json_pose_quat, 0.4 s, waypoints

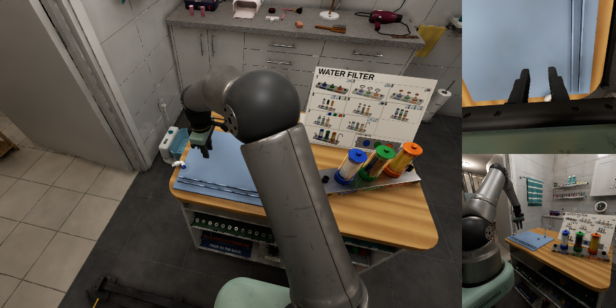R 495 361 109, 3 -7 -100, -100 3 -4, 27. Base. Camera 8 167 712, 63 14 -77, 22 -98 0
{"arm": {"position": [0.495, 0.361, 0.109], "rotation": [0.012, 0.694, -0.719, 0.038], "gripper": 0.027}, "base": [0.000, 0.000, 0.000]}

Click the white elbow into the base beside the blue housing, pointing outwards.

{"arm": {"position": [0.484, 0.477, 0.075], "rotation": [0.023, 0.839, -0.542, 0.041]}}
